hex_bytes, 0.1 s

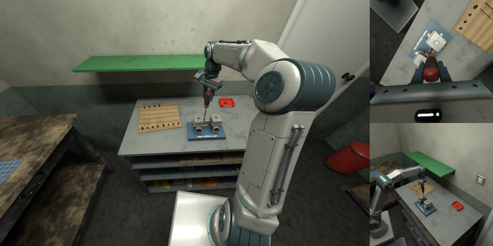R 122 380 557, 0 100 1, -71 -1 70, 31. Camera 671, 0 72 69, 100 0 0

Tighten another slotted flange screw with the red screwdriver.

7F580080180B802ABACB2
